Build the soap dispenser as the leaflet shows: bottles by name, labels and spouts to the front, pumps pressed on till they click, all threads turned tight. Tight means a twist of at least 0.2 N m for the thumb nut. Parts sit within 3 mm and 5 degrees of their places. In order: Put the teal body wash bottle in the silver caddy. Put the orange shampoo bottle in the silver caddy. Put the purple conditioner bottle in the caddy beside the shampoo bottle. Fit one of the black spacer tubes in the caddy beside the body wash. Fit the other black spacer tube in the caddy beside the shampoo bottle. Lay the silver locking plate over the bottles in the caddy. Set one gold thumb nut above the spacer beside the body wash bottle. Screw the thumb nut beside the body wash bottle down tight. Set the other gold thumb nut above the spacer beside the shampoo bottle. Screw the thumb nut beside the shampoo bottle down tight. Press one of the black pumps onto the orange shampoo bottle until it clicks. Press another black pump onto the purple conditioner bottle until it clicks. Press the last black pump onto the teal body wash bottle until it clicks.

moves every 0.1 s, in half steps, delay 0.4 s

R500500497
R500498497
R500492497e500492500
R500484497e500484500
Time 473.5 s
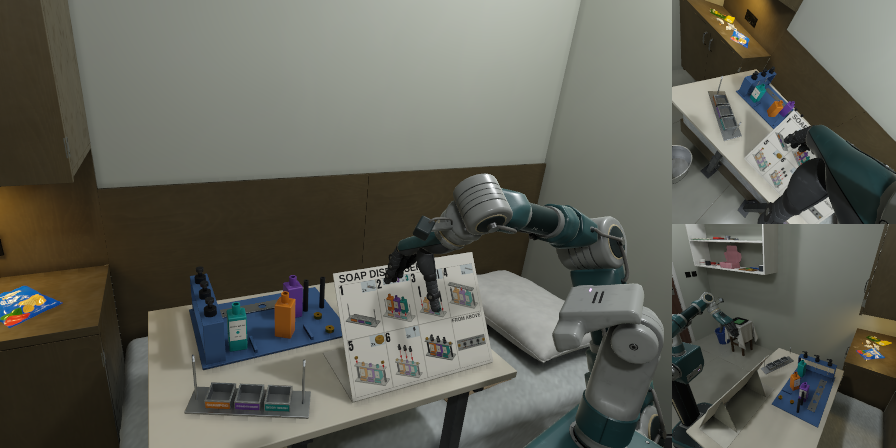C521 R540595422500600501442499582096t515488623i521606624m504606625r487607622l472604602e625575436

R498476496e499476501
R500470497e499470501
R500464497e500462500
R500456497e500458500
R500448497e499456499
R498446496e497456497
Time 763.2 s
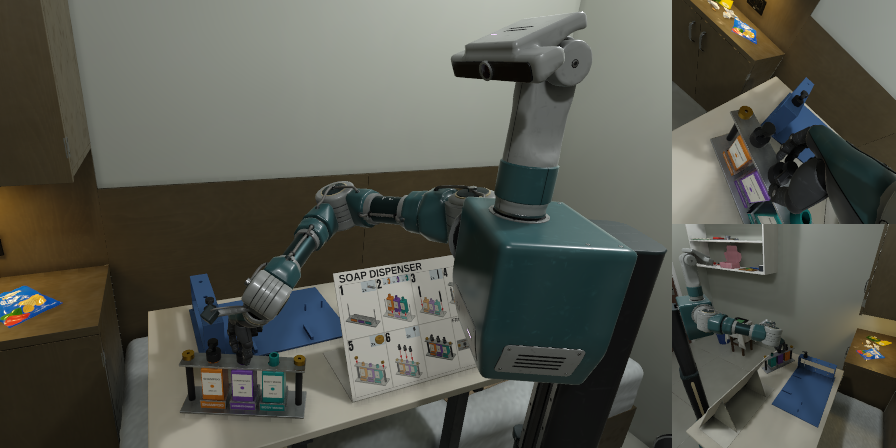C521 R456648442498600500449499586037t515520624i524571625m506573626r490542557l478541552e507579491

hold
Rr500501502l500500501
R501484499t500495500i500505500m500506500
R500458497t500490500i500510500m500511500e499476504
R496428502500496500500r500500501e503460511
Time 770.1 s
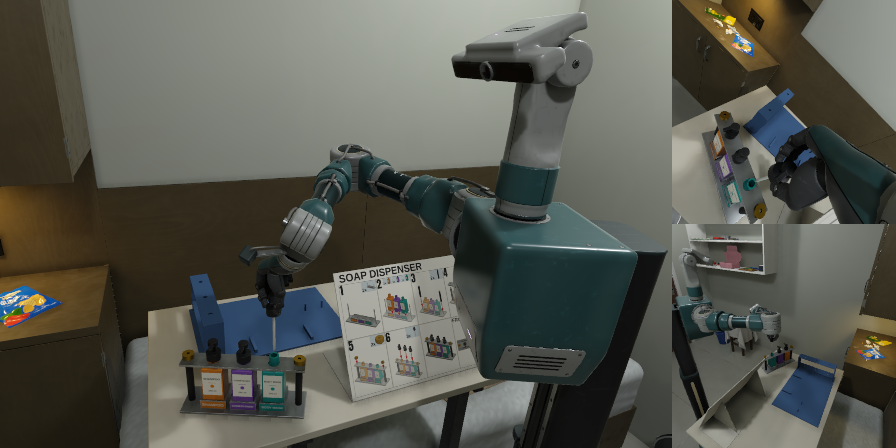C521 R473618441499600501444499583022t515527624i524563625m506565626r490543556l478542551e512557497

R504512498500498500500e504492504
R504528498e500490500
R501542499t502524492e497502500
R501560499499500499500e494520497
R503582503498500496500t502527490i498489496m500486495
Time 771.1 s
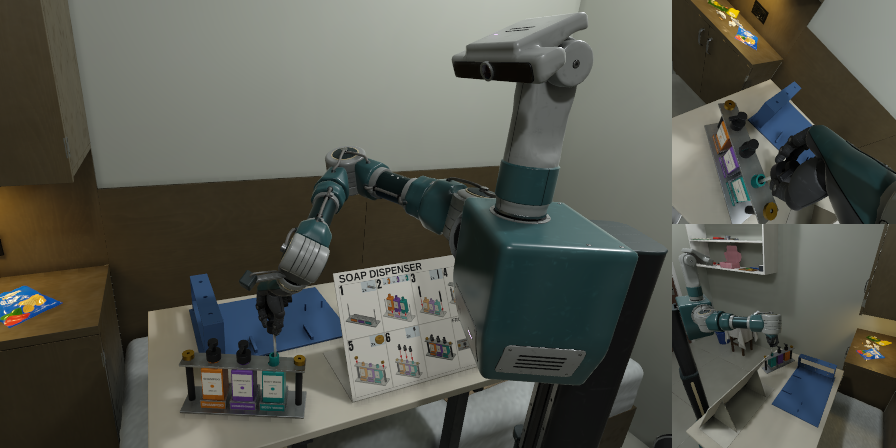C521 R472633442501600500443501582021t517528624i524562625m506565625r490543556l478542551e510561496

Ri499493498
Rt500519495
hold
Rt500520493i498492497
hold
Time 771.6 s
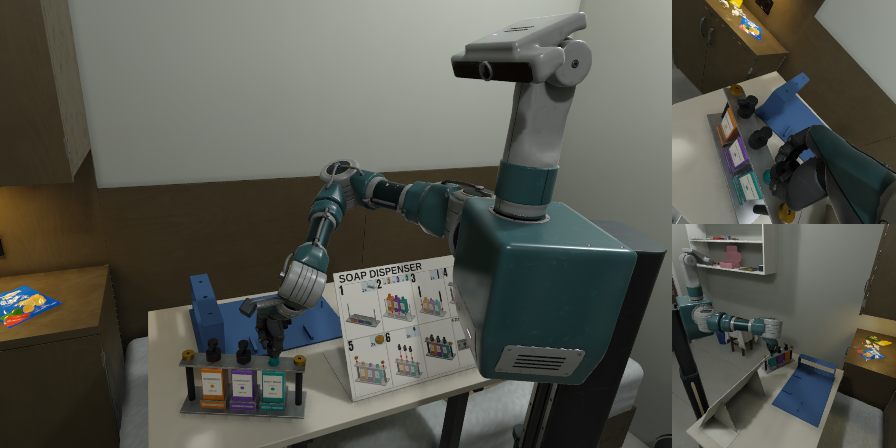C521 R472644442501600499443502582022t517527624i524562625m506566625r490543556l478542551e509567495

hold
Rt500522493i498491497m500486495
Rt500523493
R500498494501500501500
R500500492503502503500m499486494
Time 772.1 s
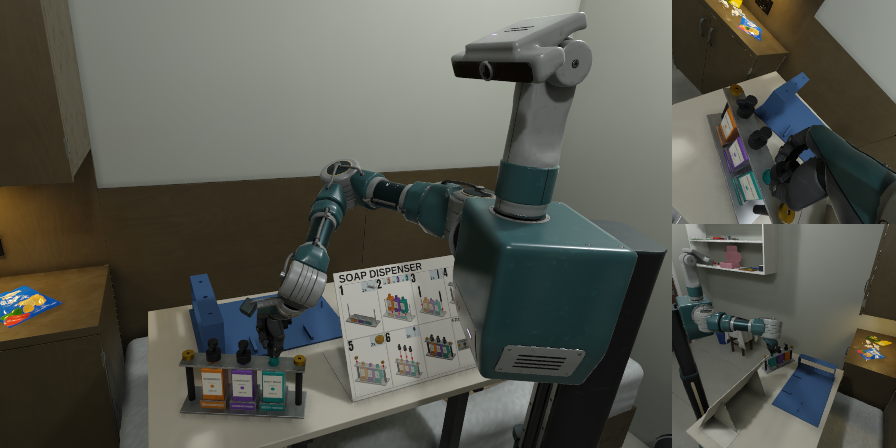C521 R472644442501600499443502582022t517527624i524562624m506566625r490543556l478542551e509567495

hold
R501504496
R501506499
R501506499
R503508497
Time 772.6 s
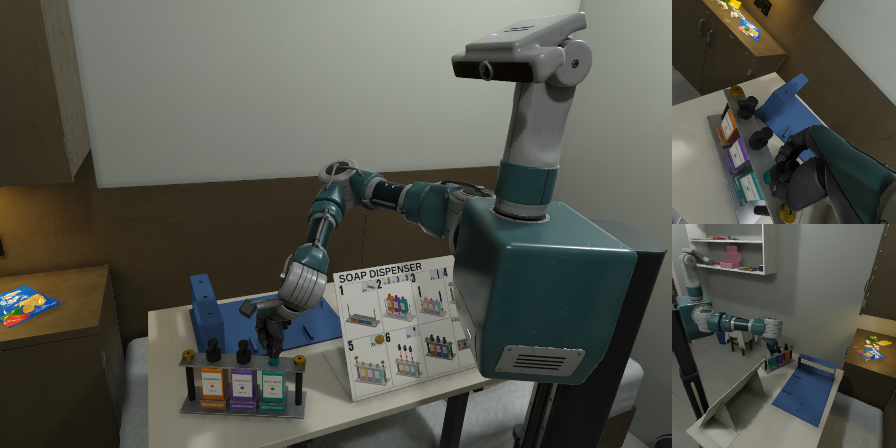C521 R472644441500600500443500583022t517527624i524562625m505566625r490543556l478542551e508567494

R503510497e497498497
R503512497
R501510499
Rt500525492i498491497m500485494
R503498500t501530489i498488496m500483493
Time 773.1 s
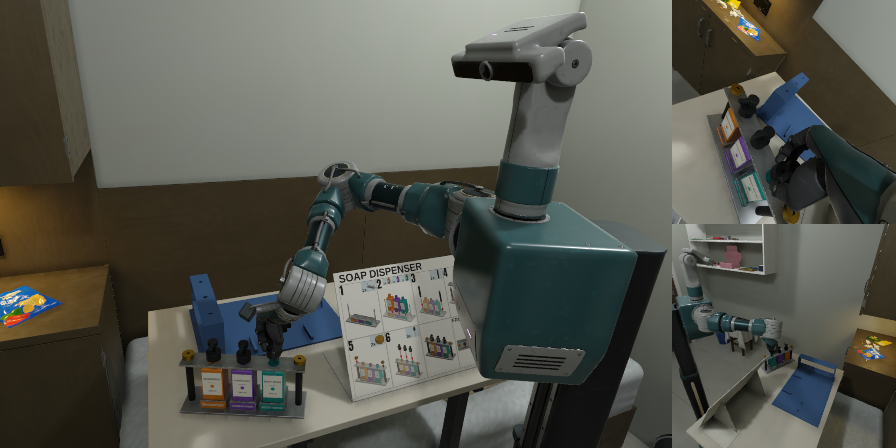C521 R472646442500600500443500582022t517527624i524562625m505565625r490543556l478542551e507568493

hold
Rt500530489
R503500497
hold
hold
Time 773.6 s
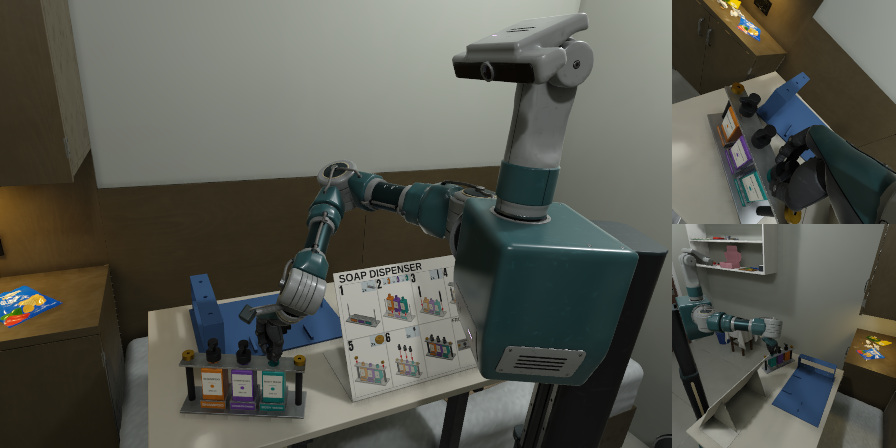C521 R472646442500600500443500582021t517527624i524562625m505565625r490543556l478542551e507568493

R503490497t499522493i498492498m501486495
R501482499t499521494i499493498
R501484499m501487495
Rt499520494
Rt499519495i498493498
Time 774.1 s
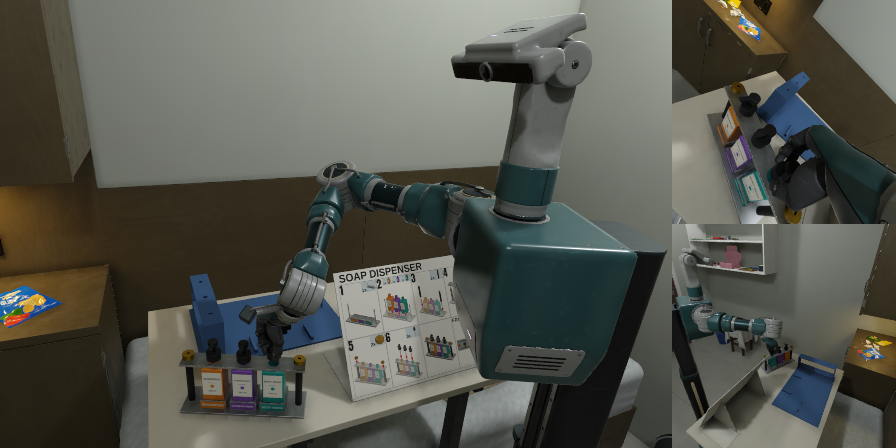C521 R472646442500600500443500582022t516527624i524562625m505565625r490543556l478542551e507567493

Ri498494498
Rm499487495
Rt500519494
hold
hold
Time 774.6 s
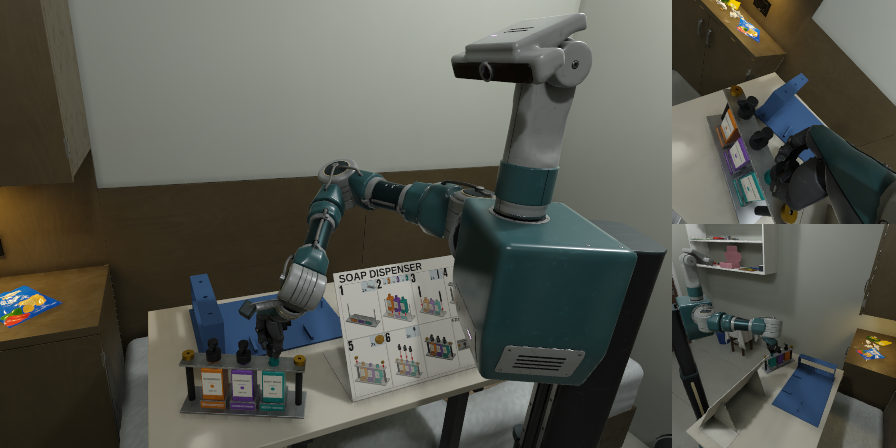C521 R472644442500600500443500583023t515526624i524562625m506566625r490543556l478542551e508567494

R503500497
R504504498501502501500t501520494i499493497m500486494
R504508498
R501510499
R500510497t500522493i498492498
R501512499t500523493m500485494
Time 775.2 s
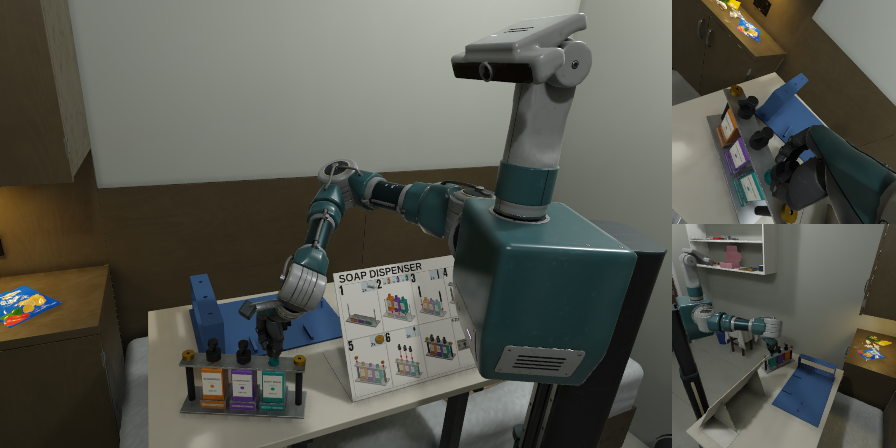C521 R472644442500600500444500583022t516527624i523562625m505566625r490543556l478542551e507567494

R503510497
Ri499491497
hold
hold
R501502499t500521493i498493497m501486494
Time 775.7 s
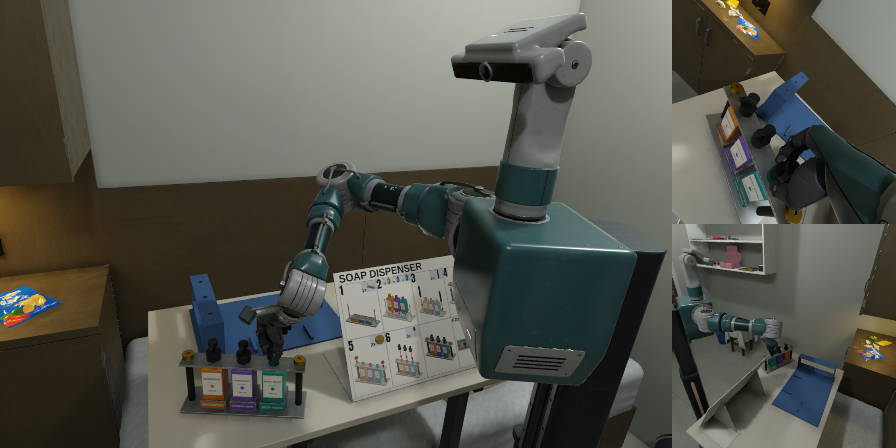C521 R472647442500600501444499583022t516527624i523562625m505565625r490543556l478542551e507569493

R501506499
R501512499
R503514497
R503514497t500523493i499492498m499485494
R503516497t500527491i499490497m499484493
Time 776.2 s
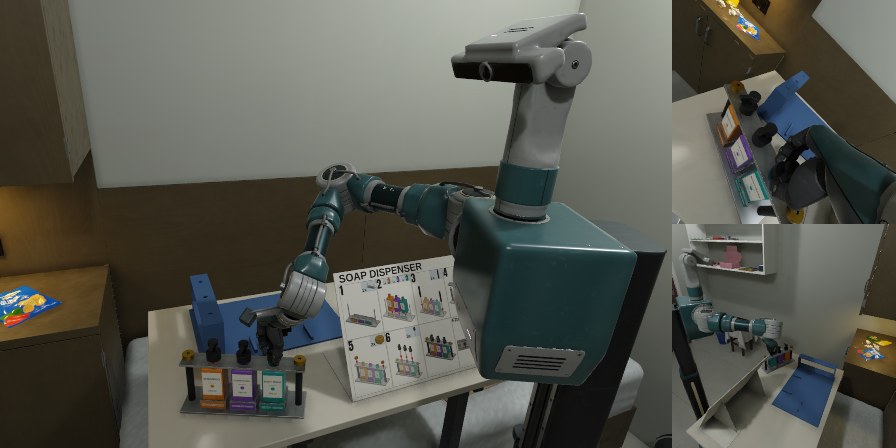C521 R472648442500600501444499583022t516527624i524562625m506565625r490543556l478542551e507569493

R503518497t501530489i498488496m499482492
Rt502533487i498487495m499481491
R504516498i498487495m500483493
hold
R504508498t503533487
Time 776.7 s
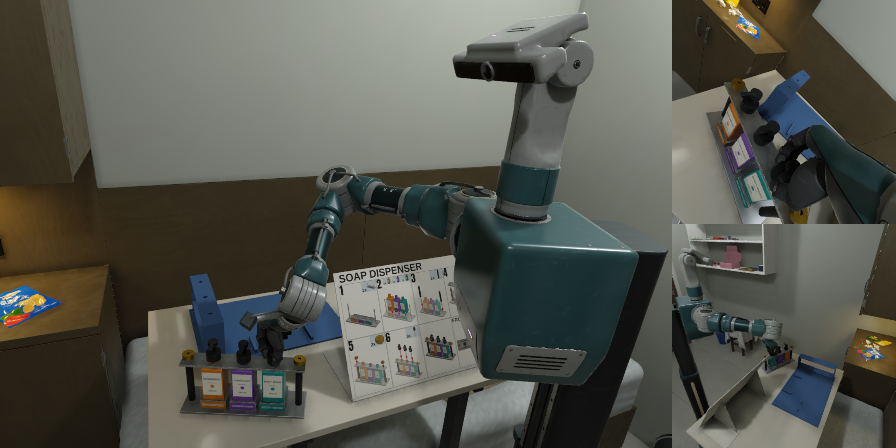C521 R472650442499600501444499583022t516527624i524561624m506565624r490543556l478542551e507570493

R503500497
R503492497500500500500t502532488m499483494e500490500
R503486497
Rt501527490i497489496m499484494
R503488497
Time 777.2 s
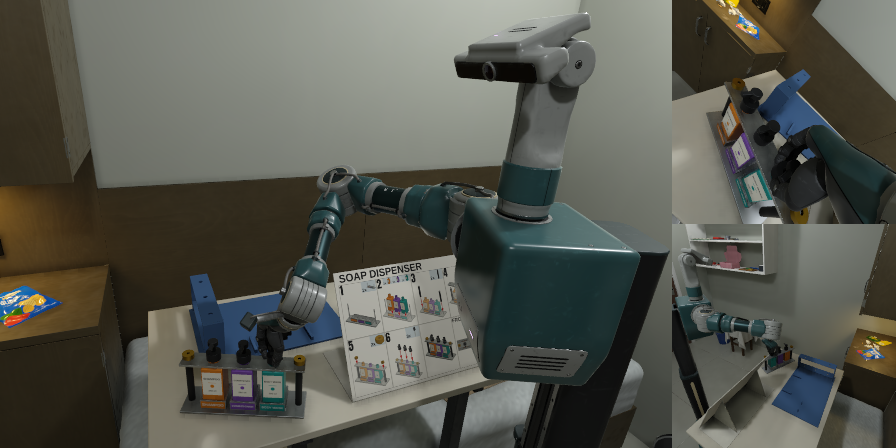C521 R472650442499600501444499583021t517527624i525561624m507566624r490543556l478542551e507570493

Rt501526491
Rt501525491
Rt500519494i498492497m499488495
R503492497t500507498i499497499m500496498
R503496497t500499500i500501500m500501500
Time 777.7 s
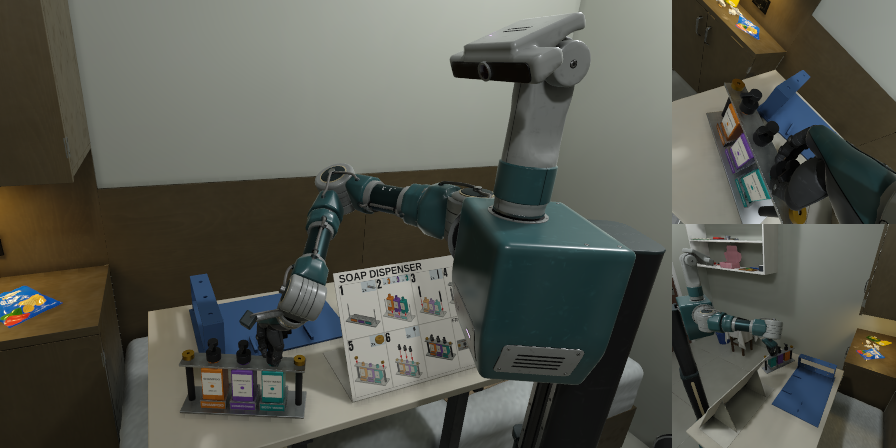C521 R472649442499600501444499583022t517528624i524562625m506566626r490543556l478542551e507569493

Rt500499500i500501500m501501500
R501492499t500499500i500501500m500501500
R501476499t500499500i500502500m500502500
R501452499t500495500i500506500m500505500r500499501l500499501
R506426497t499489499i500512500m500510499r500499502
R514414497t499486499i500513500m500510499r500498506l500499504
R539422493t499491500r500499504l501497505e517460517
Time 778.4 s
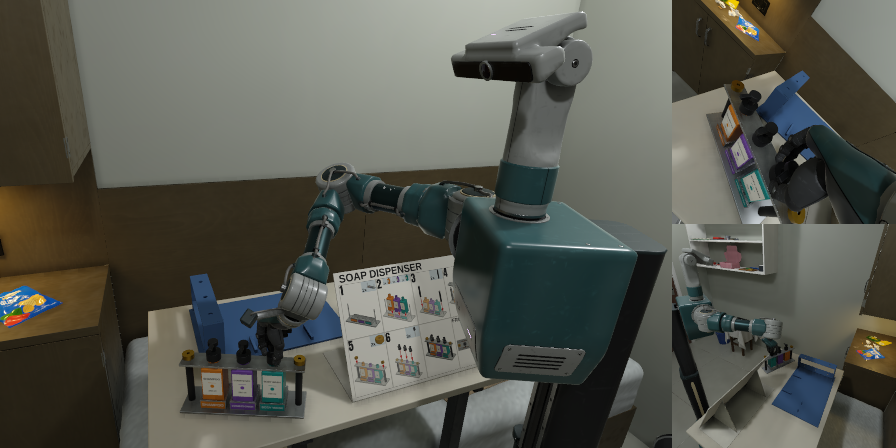C521 R472647442499600501444499583028t517525624i524565625m506569626r490543556l478542551e507568493

R564442494t499497500r500497504l501499506e517466514
R572468494t500501501r500498503
R562488496i499501500r500499503l500501503
R537500496l500500502
Rt500501500r500501502
